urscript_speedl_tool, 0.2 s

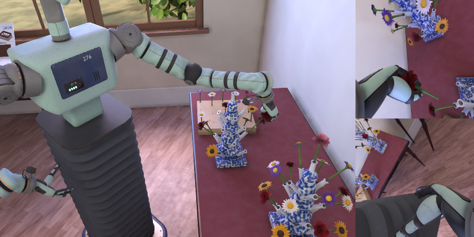R -467 781 704, 41 22 88, 38 84 -39, 81, tips 13 -10 103, 18 89 104, 3 90 105. L 326 744 965, -9 84 53, -75 -41 52, 4, tips 12 -30 104, 20 -50 105, 5 -43 104. Base. Camera 1781, -4 60 80, 100 6 0

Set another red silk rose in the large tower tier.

speedl(in_tool([0.000, 0.000, -0.002, 0.00, 0.00, 0.00]), a=5) # right
rq_move(0) # right
set_thumb([0.000, 0.000, 0.000]) # right
set_index([0.000, 0.000, 0.000]) # right
set_middle([0.000, 0.000, 0.000]) # right
speedl(in_tool([0.224, -0.022, 0.040, -0.13, -0.21, 0.32]), a=5) # left
rq_move(255) # left
set_thumb([0.000, 0.000, 0.000]) # left
set_index([0.000, 0.000, 0.000]) # left
set_middle([0.000, 0.000, 0.000]) # left
set_base([0.000, 0.000, 0.00])
